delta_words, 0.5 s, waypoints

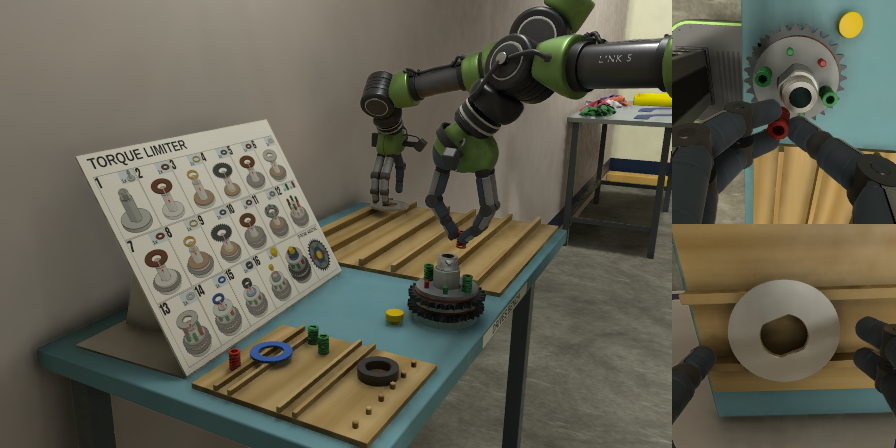R 124 335 1432, 0 100 0, -45 0 -89, 95, tips 0 -57 145, 12 56 147, -12 56 147. L 176 260 873, -1 100 -1, -86 0 51, 3, tips 0 10 145, 12 -11 146, -12 -10 147. Base. Camera 392, 0 28 96, 100 0 0

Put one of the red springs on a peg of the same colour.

R left 1 away 1 ccw 1t500499500i500501500m500500500 L right 15 down 30 away 6 cw 5 close 3t500492497i500506498m500506497 B500500500
